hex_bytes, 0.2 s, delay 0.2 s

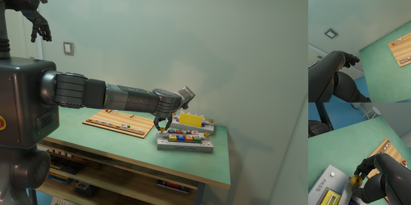R 90 508 1006, -1 100 0, -100 -1 -1, 20, tips 15 30 124, 24 66 125, 6 64 125, -10 43 56, -22 42 51. L -530 99 1028, 0 100 0, -14 0 -99, 96, tips 15 12 123, 21 -106 124, 4 -106 125, -13 -107 122, -28 -104 102. Base. Camera 598, 3 34 94, 100 -9 0

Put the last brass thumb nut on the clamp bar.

7FC7F982C80B7FD80EF1B800800800800800800800800800800800800800800800800800800800800800000800800800800800800800800800800800800800800800800800800
